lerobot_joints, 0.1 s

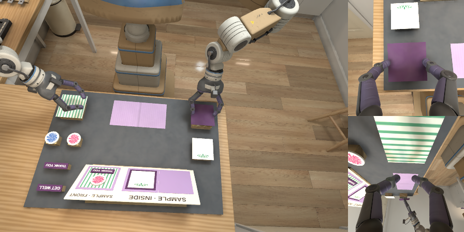R joints 84 31 -79 76 -72 15 -44, 469 -141 89, 0 53 -85, -100 0 0, 25, tips 0 -21 146, 0 20 146. L joints 80 55 -81 115 -75 -32 -126, 466 321 68, 50 -1 -86, 0 -100 0, 72, tips 0 45 146, 0 -43 146. Torso joints 458. Base. Camera 779 151 718, -40 7 -91, -4 99 10
{"right_j1.pos": 84.2, "right_j2.pos": 31.2, "right_j3.pos": -79.0, "right_j4.pos": 75.9, "right_j5.pos": -72.4, "right_j6.pos": 14.6, "right_j7.pos": -44.1, "right_grip.pos": 20, "right_thumb_x.pos": 0.0, "right_thumb_y.pos": -21.2, "right_thumb_z.pos": 146.1, "right_index_x.pos": 0.0, "right_index_y.pos": 20.4, "right_index_z.pos": 146.5, "left_j1.pos": 79.9, "left_j2.pos": 54.5, "left_j3.pos": -80.9, "left_j4.pos": 114.9, "left_j5.pos": -74.6, "left_j6.pos": -32.1, "left_j7.pos": -126.2, "left_grip.pos": 57, "left_thumb_x.pos": 0.0, "left_thumb_y.pos": 45.0, "left_thumb_z.pos": 146.2, "left_index_x.pos": 0.0, "left_index_y.pos": -43.1, "left_index_z.pos": 146.4, "t1.pos": 458.0, "forward.pos": 0.0, "left.pos": 0.0, "turn_left.pos": 0.0}

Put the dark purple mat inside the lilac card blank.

{"right_j1.pos": 84.2, "right_j2.pos": 31.3, "right_j3.pos": -79.0, "right_j4.pos": 75.9, "right_j5.pos": -72.4, "right_j6.pos": 14.6, "right_j7.pos": -44.0, "right_grip.pos": 20, "right_thumb_x.pos": 0.0, "right_thumb_y.pos": -21.4, "right_thumb_z.pos": 146.3, "right_index_x.pos": 0.0, "right_index_y.pos": 21.0, "right_index_z.pos": 147.1, "left_j1.pos": 83.3, "left_j2.pos": 54.5, "left_j3.pos": -83.3, "left_j4.pos": 115.5, "left_j5.pos": -74.9, "left_j6.pos": -30.4, "left_j7.pos": -124.7, "left_grip.pos": 45, "left_thumb_x.pos": 0.0, "left_thumb_y.pos": 39.7, "left_thumb_z.pos": 146.0, "left_index_x.pos": 0.0, "left_index_y.pos": -33.1, "left_index_z.pos": 145.5, "t1.pos": 457.2, "forward.pos": 0.0, "left.pos": 0.0, "turn_left.pos": 0.0}
